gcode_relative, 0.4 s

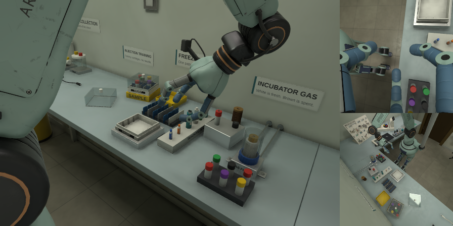R 351 32 226, -25 59 -77, 84 -26 -47, 57, tips 0 -43 147, 29 17 147, -29 16 147. Base. Camera -43 -270 469, 68 56 -47, 65 -76 4

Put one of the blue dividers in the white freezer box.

G91 G1 X23.6 Y1.7 Z-24.0 A-12.4 B5.0 C-7.4 S26.0
M100 (thumb) 0.0 14.5 0.1
M100 (index) -7.1 -3.9 0.2
M100 (middle) 7.1 -3.9 0.2
